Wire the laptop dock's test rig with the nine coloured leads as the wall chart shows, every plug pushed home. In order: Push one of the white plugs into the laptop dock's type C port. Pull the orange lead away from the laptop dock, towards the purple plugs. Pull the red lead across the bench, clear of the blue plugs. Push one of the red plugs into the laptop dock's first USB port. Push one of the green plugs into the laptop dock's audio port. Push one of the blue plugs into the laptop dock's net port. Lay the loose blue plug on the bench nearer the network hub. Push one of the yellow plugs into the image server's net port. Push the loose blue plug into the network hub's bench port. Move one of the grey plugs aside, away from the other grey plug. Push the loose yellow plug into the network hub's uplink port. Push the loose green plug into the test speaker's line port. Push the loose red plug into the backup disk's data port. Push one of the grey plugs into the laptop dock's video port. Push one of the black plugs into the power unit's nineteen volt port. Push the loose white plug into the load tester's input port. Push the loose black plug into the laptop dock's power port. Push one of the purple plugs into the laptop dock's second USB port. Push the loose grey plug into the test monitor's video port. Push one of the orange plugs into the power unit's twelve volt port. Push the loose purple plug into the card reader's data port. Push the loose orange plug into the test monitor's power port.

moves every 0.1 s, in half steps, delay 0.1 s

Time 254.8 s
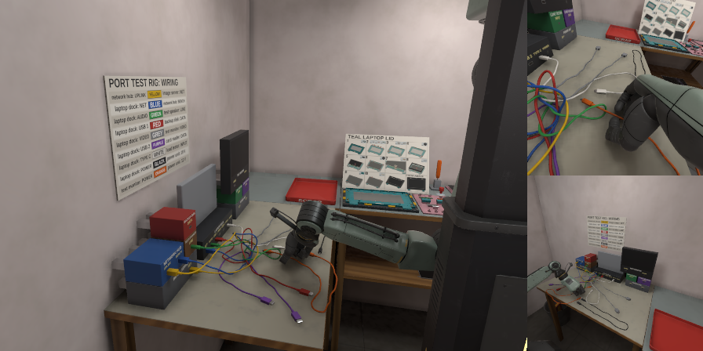C515 R521635492461591516545504589004t522540629i524573631m507553589r487549580e616597434

R499498502501500498500t500504500i501495500
Rt500503500i500495500
Rt500503500i500495500
Rt500503500i500495500
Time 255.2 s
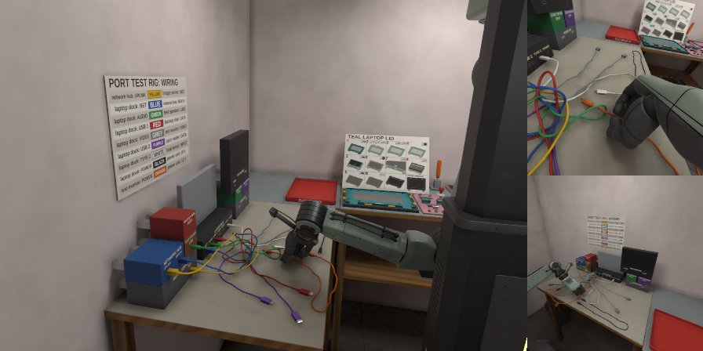C515 R521635492461591516545503589000t522544629i525567631m507553589r487549580e616597434

R502498501t500504500i501495499
R500494500t500505500i501495499
R500488496t500505499i501494498
R499484493t500503498i500497498
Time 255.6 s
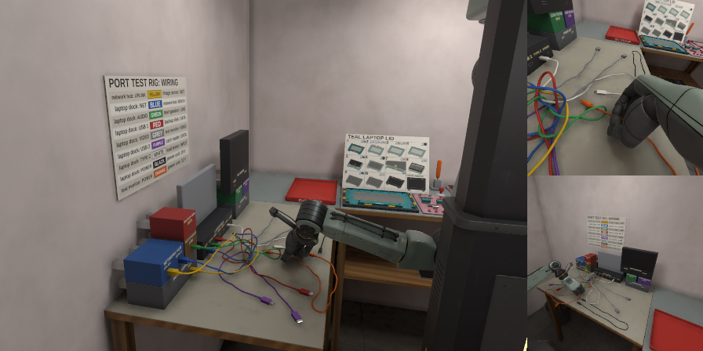C515 R521634492461591516545503589000t522547630i525564632m507553589r487549580e615597434

R498488495t500505496i501494496m500500498r500500498
Rt501508495i502492495m501500496r500500496
hold
Rm500500496r500500496
